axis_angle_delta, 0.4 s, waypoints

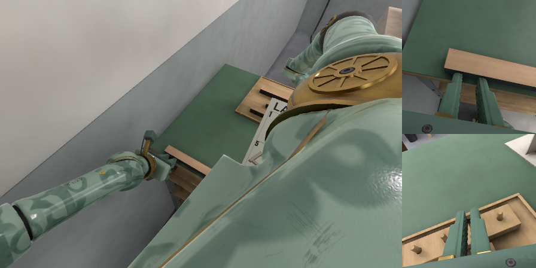R 10 -691 70, -86 11 -51, 12 99 0, 6. L 362 -238 17, 6 -66 -75, -99 -11 1, 20. Base. Head -52 54. Camera 84 -58 603, 36 -45 -81, -78 -62 0

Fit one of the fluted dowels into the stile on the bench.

right position: 6.8 2.9 1.4; rotation: 0.00 -0.66 0.75 18.8; gripper: 0.1
left position: 0.0 0.0 0.0
base: 0.0 0.0 0.0
